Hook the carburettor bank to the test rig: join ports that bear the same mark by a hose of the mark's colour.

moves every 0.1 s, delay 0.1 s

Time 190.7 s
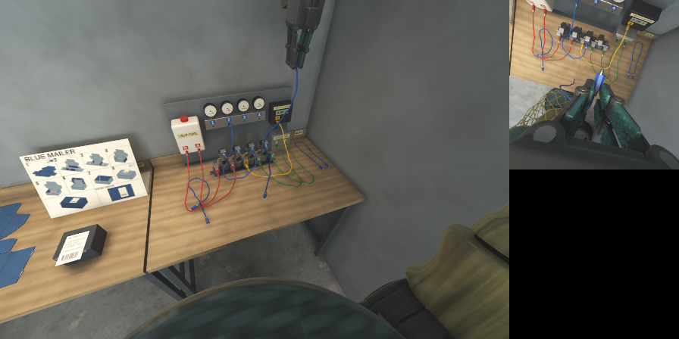C543 R533534406496599512594500533013e597462298 E483544

R458527489
R458541489
R458552489e474501516
R458557489e472503519
R459558489e469503520
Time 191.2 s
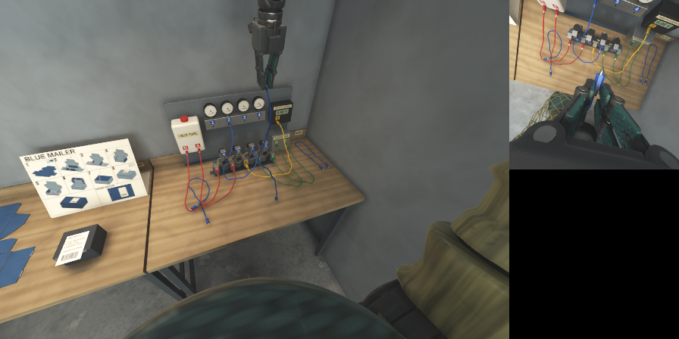C543 R510551400497599512594499533013e583460302 E483544

R461555489e467504520
R463552489e465506520
R464551489e464508520
R464551490
R464551491
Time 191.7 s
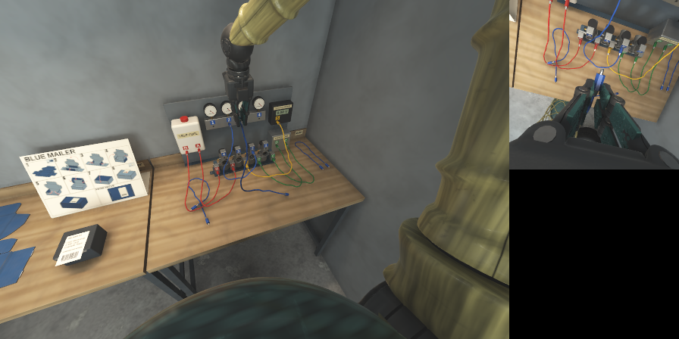C543 R489581394497599512594499533013e563463313 E483544

R464550491
R466549492
R472549495e463519520
R484547502e473521523
R499544510
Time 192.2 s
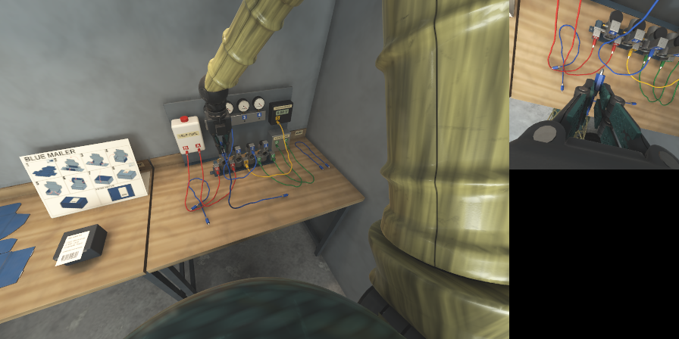C543 R471608390497599512594499533013e540470324 E483544

R516541519
R530540526
R538539532
R539540536
R532542537e514533533
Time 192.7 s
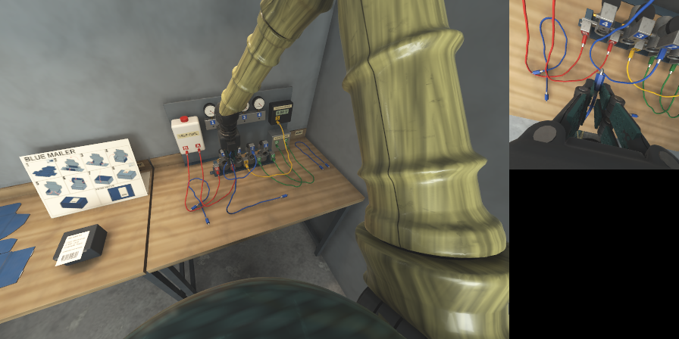C543 R480631401496599511594500533013e538483338 E483544

R522542535e508536532
R510535528
R500525520
R497512510
R498503502
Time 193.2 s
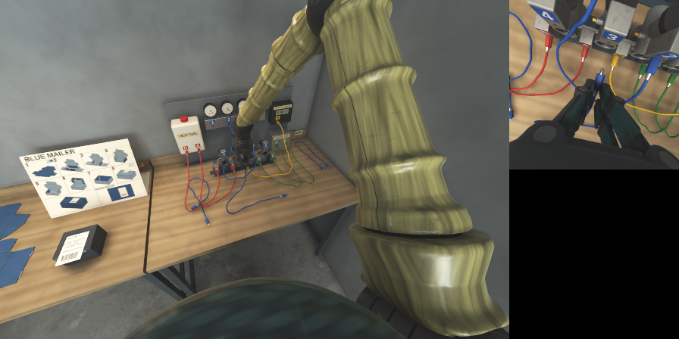C544 R489651417496599511594500533013e542500353 E483544

hold
hold
hold
R496500507
R493499513500499500500
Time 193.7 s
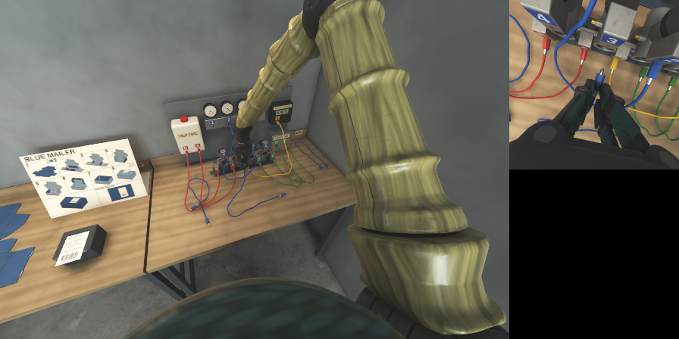C543 R489652418496599512594500533013e541501354 E483544

R494499515
R496500513
R496500510
R496499508501500500500
R497499506
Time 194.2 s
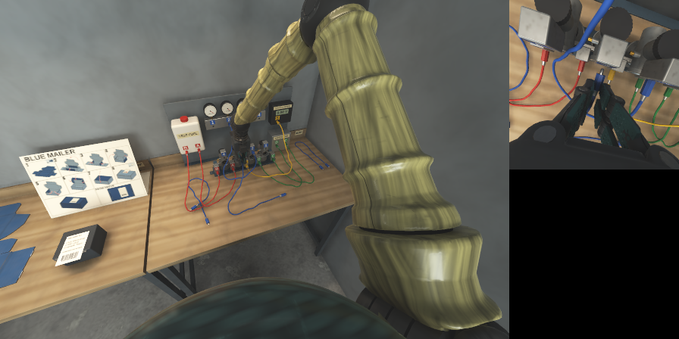C543 R486652425496599512594500534013e541505356 E483544

R498500505
R498500505
hold
hold
R498498506
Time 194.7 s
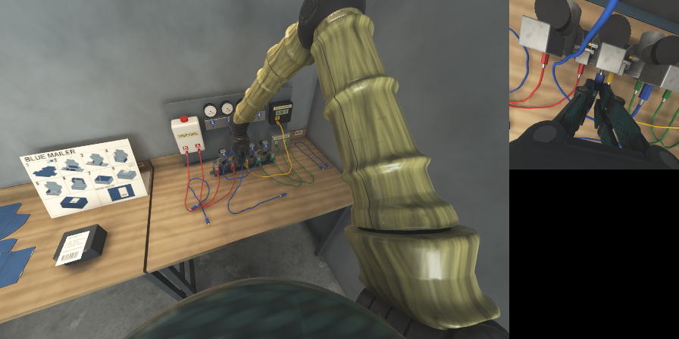C543 R485652427496599512594500534013e540506358 E483544

R497496508
R496496510
R496496511
R496496511
hold
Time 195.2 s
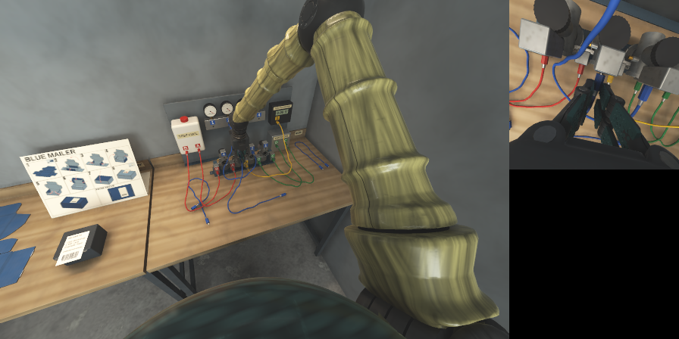C543 R485651428497600509594500534013e540508359 E483544

hold
R496496511
R495495513
hold
R495496513505500502500
hold
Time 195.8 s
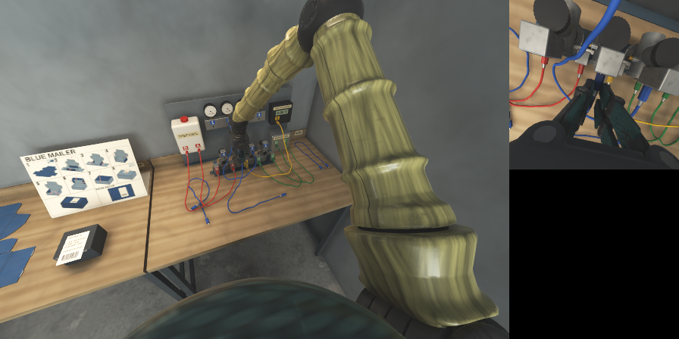C543 R485651428497600508594500534013e540508359 E483544

hold
hold
R498497504503500501500
R500499499502500501500
R500499498
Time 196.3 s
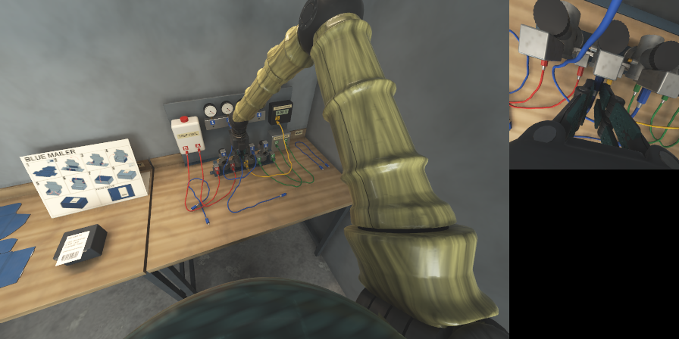C543 R485651429497600509594500534013e540508359 E483544

R500499498501500500500
hold
hold
R500499499500500500513
R500499500501500500500
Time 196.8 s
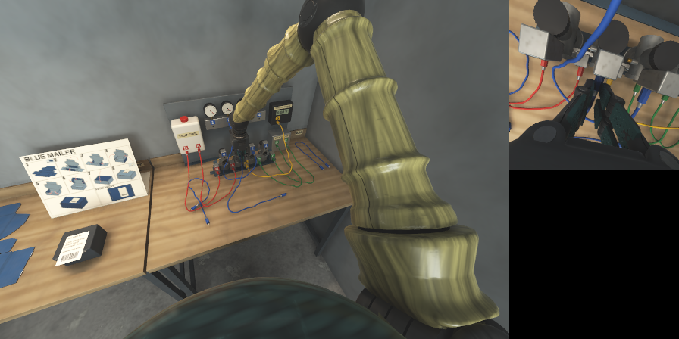C543 R485651428497599510594500533013e540507358 E483544

hold
hold
hold
hold
hold
R500487498500500500528e508493496
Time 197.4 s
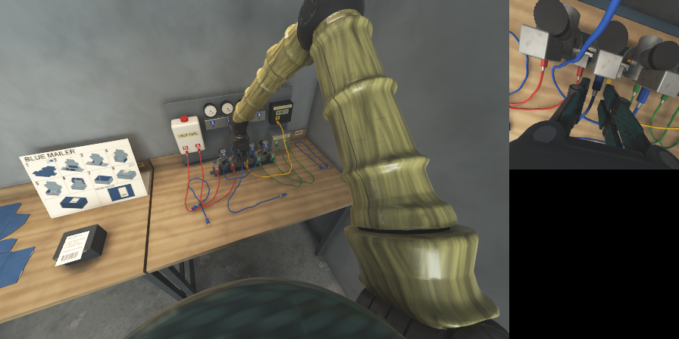C543 R485651428497599511594499533026e540507357 E483544

R501474494
R505468484
R510472473500501500500
R520484468500508500500
R530496466499517500500
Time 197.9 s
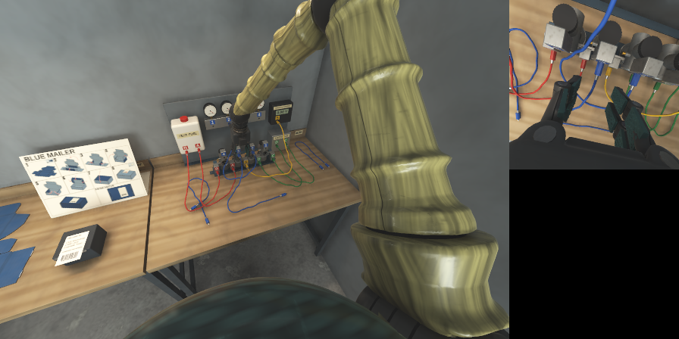C543 R488639422496599512594500533054e544496351 E483544

R541505467499527500500
R548510470499535500500
R550513473499539500500
R549514475499541500500e490492491
R548518477499542500500e491498497
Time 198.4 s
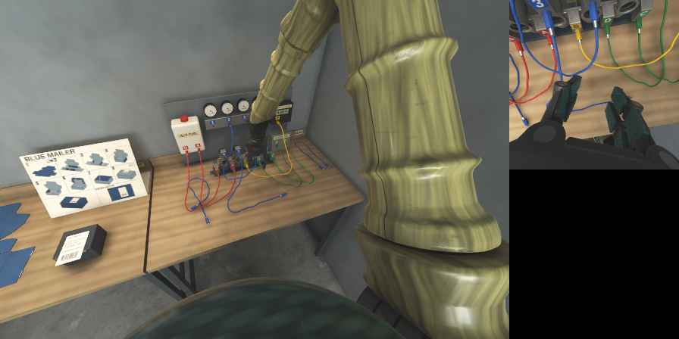C543 R510642405502599511598501480054e540484340 E483544

R545523478499541501500e488504502
R539530481499538501500
R531535485499534500500
R522542489499529499500
R514545493499523500500
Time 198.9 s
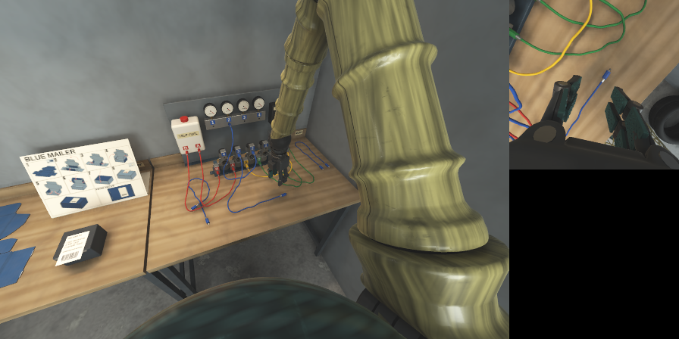C543 R533656394506600506559501419054e535489343 E483544

R508541496500514500500
R505530498501506500500
R502516498
R500504499500500500500
hold
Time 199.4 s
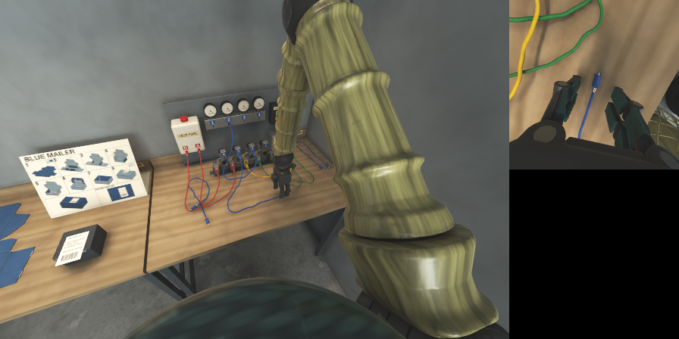C544 R538675392508600504538501407054e531503353 E483544

hold
R499503499500499500474
R497507498
R496508498
R497508499500499499500
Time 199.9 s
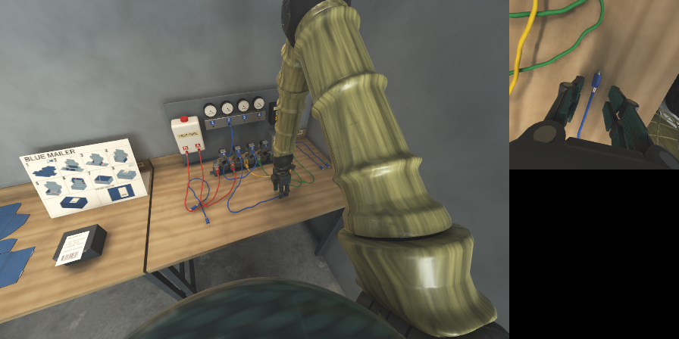C543 R537676391508600504538501408033e531504354 E483544

R498511500
R499514500
R500513499
R500509499
R500505499
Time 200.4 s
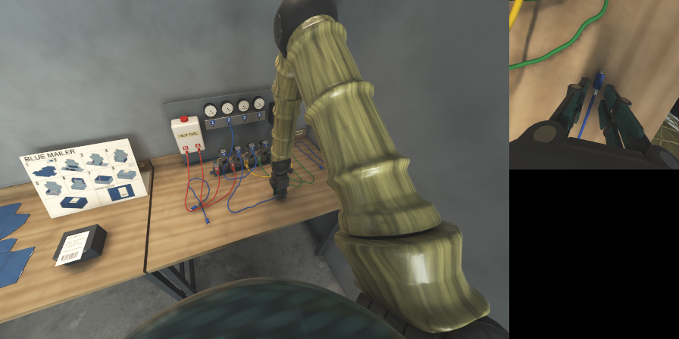C543 R536683391508600504539500408028e528509356 E483544

hold
hold
R500501500500500500472
hold
hold
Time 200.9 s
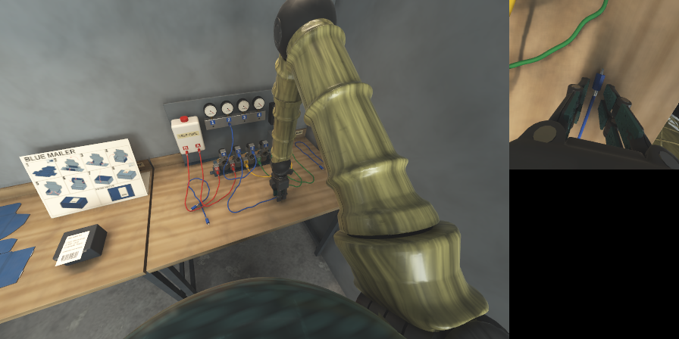C543 R536684391508600503539500408025e529510357 E483544

hold
hold
hold
hold
hold
R499485500
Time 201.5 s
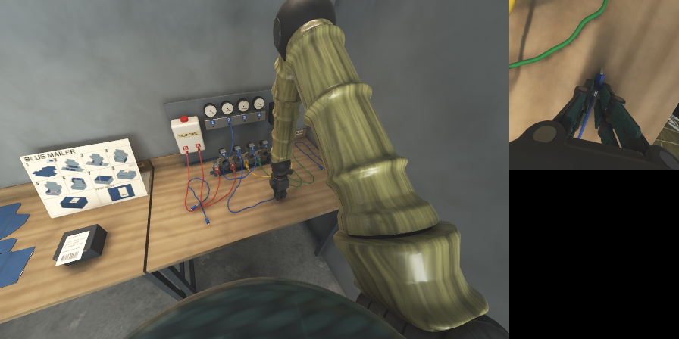C543 R536684391508600504539500408013e528510357 E483544

R499467500500497500500
R498449502500491500500
R495438505500484500500e518452468
R491434510499478499500e522452465
R487436516499475499500e523458467
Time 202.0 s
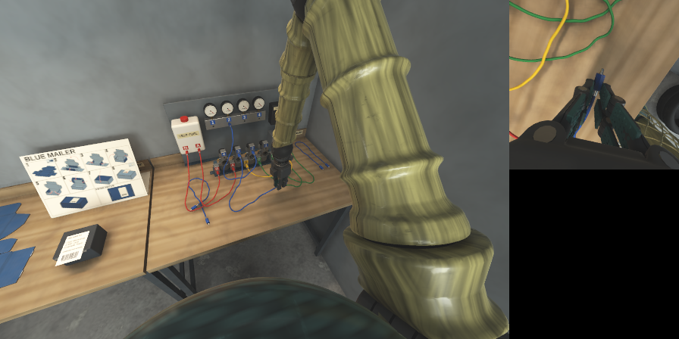C543 R535660393508600506555501416013e533494347 E483544

R482437523500472500500
R479439526500469500500
R477443529501468499500
R475446533501468500500
R473454538500468500500e536499501
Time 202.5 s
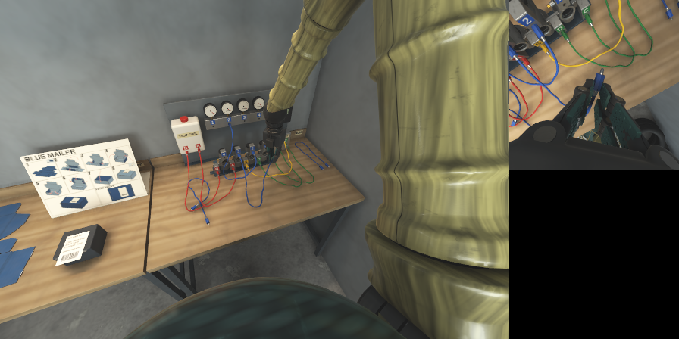C543 R524627406505599510591500459013e547476332 E483544

R473464544500469500500e531510513
R473477551501471500500e522522524
R471487557501473501500
R470498560501476501500
R471507561501479501500
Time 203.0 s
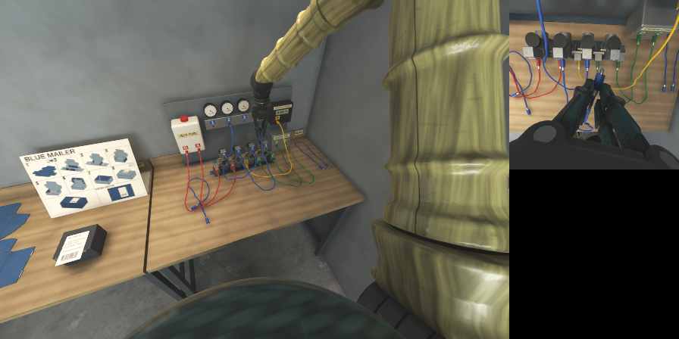C543 R509612433499599511599500513013e560483340 E483544

R473516558502484500500
R476523554502490500500e483550536
R482527540e485543528
R490526526e487532519
R495516511501500501500e492516509
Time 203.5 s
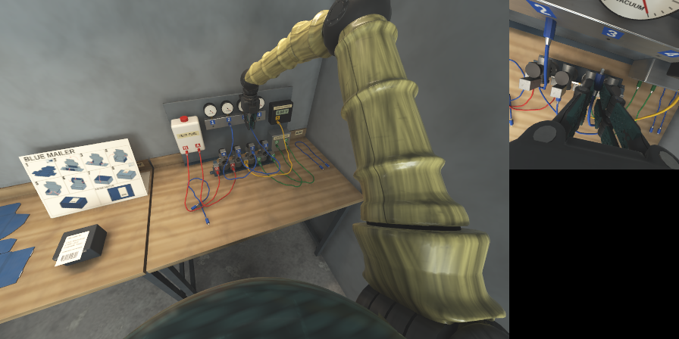C544 R497622460497599511594500533013e554509359 E483544

hold
hold
R499500499
hold
hold
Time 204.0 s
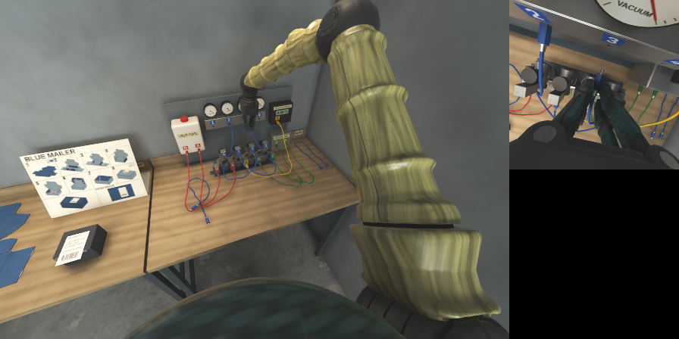C543 R496624462496599511594500533013e552513362 E483544

hold
R496500506
R492500514
R492502515
R494501513501500500500
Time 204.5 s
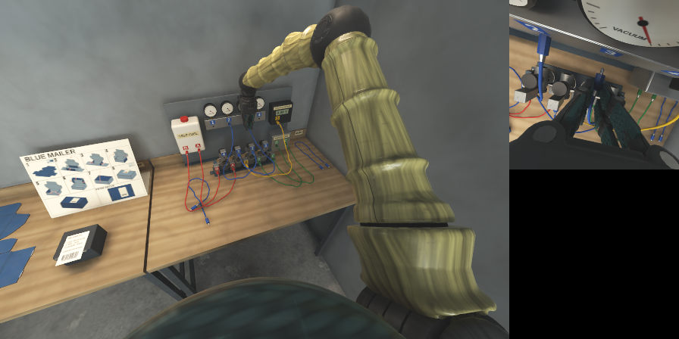C543 R494625466496599511594500533013e550516364 E483544

R496499510
R497498508
R497499506
R497500506
hold
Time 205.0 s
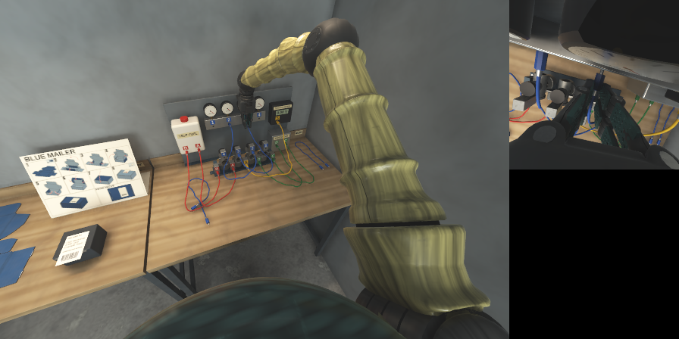C543 R492625471496599511594500533013e547521366 E483544

hold
hold
hold
R497498506
R496497509
R495496511
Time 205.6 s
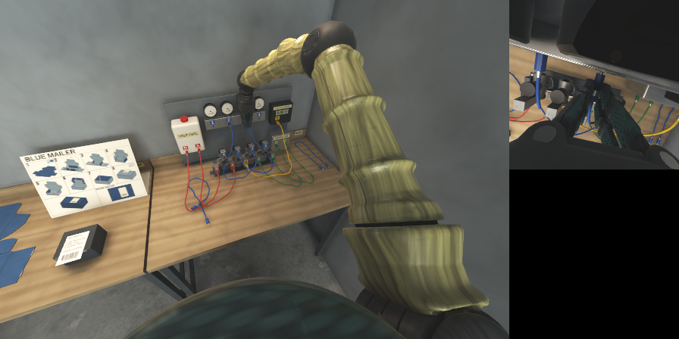C543 R492625471496599510594500533013e546522367 E483544

R495496512
R496497512
R496497511
hold
hold
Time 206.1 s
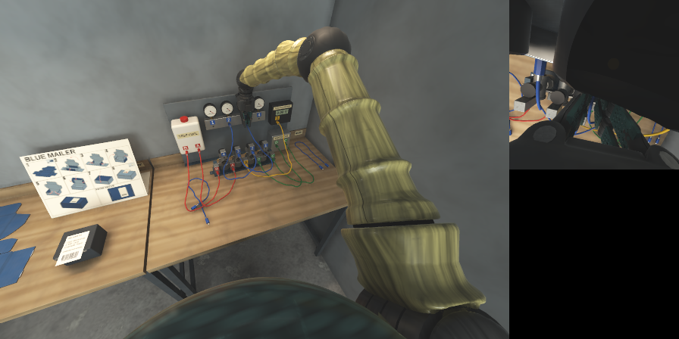C543 R491624473497600509594500533013e544524368 E483544

hold
R498498503502500501500
R500500499501500500500
R500500498
hold
hold
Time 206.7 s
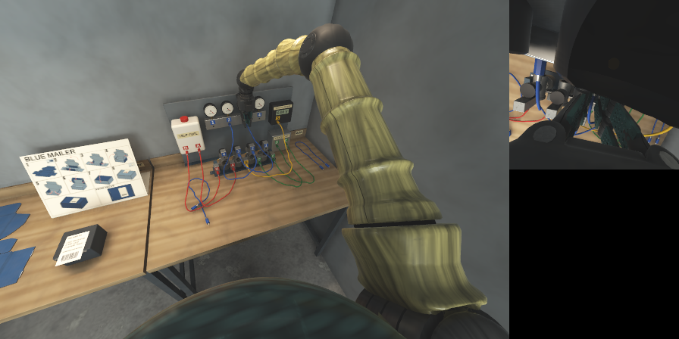C543 R492625472497600510594500533013e545523366 E483544

R499500499500500500513
R499500500
hold
hold
hold
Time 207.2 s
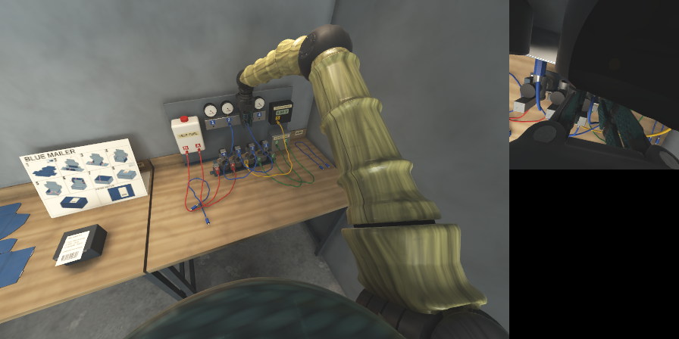C543 R492625472497600509594500533026e545523367 E483544

hold
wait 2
R500486498501500500528
R501472495
R504468487500500500500
R507476478499501500500e515473487
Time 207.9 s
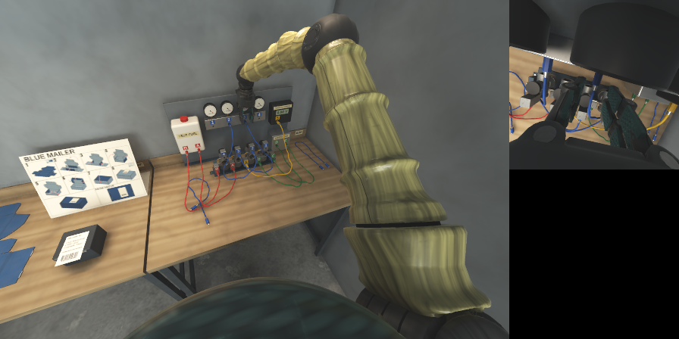C544 R492617470497599510594499533052e545519365 E483544

R511486466500506500500e519465482
R515495455500513500500
R518498445499520500500
R520498440499526500500
R523501444499529500500
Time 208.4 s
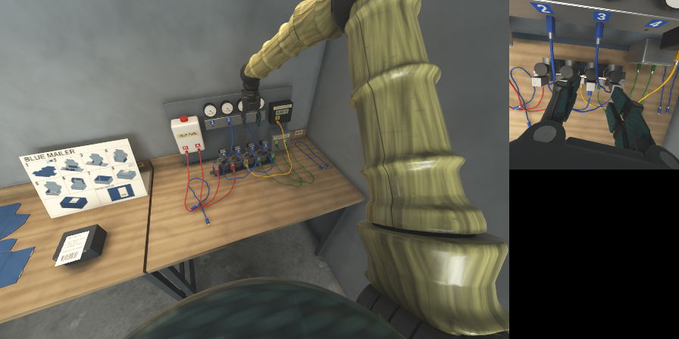C543 R500612448499599511599500511054e553498353 E483544

R527504452499530500500
R532508464499530500500e496476477
R537511475499530500500
R543514488499531500500
R547517499499534500500
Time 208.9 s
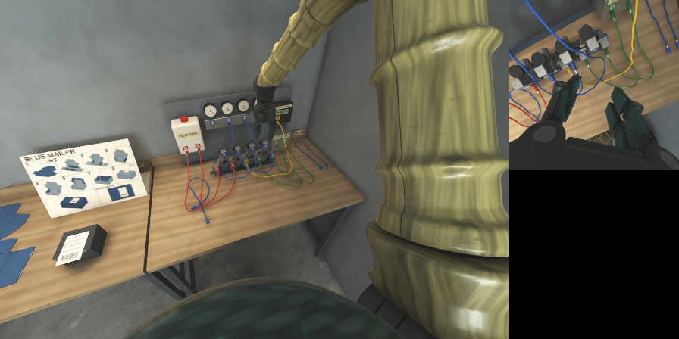C543 R518616427504599510590501455054e551481338 E483544

R551520509499539500500
R553523515499542500500
R554523517500542500500e498519519
R554522517500543500500e500521520
R555521517500543500500e500524521
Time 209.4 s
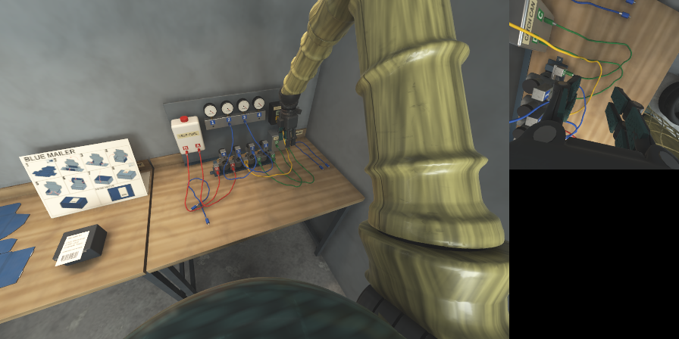C543 R547628434508600503534500406054e550487343 E483544

R554522517500543499500e502527522
R554523517500543499500
R556524518501542500500
R556526517501540500500
R554529516501537500500
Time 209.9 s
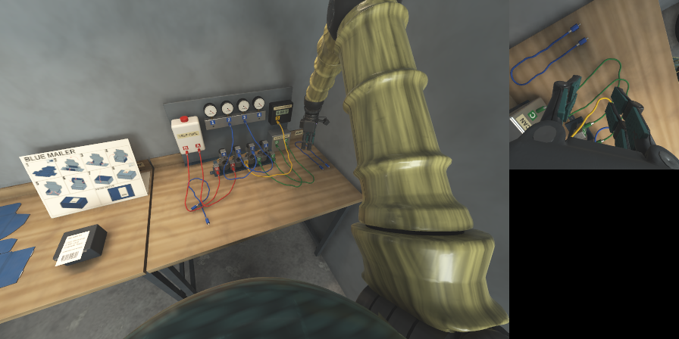C543 R577641444507600496454500411054e553502356 E483544

R548535515501534499500
R541541514500531499500
R532548511500527500500
R523551508501522500500
R514545504501513499500e511537512
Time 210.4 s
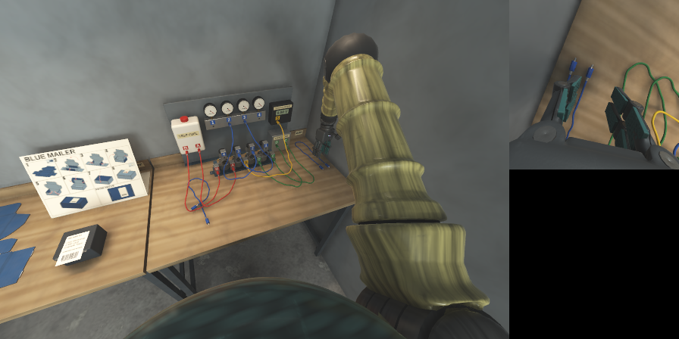C544 R600663451503600492412499453054e561527369 E483544

R507533502501506499500e508527508
R502516500
R499504499
hold
hold
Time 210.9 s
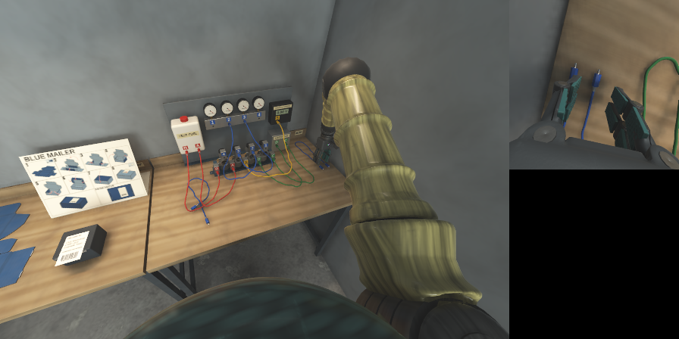C543 R603675452503600492408500461054e564540373 E483544

hold
hold
R499502501500499500474
R498505502
R498508503500498500500
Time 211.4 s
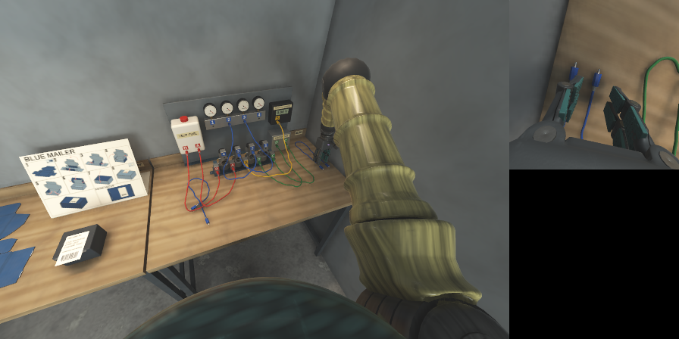C543 R603676453503600492408500461038e564540373 E483544

R499509502
R499512501
R499513500
R499512500
R500509500
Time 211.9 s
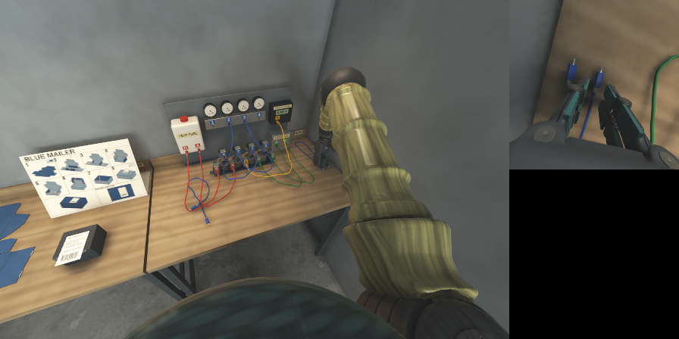C543 R603682454504600492409500459028e564545374 E483544

R500505499
hold
hold
R500500499500500500472
hold
